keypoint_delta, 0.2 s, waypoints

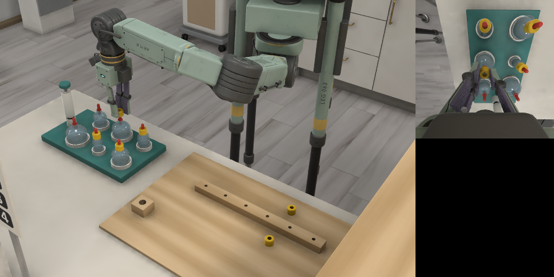R -243 766 1214, 0 100 0, -60 0 -80, 19. Camera 883, 0 58 81, 100 0 0

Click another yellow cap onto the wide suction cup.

R500513500488500485512500516
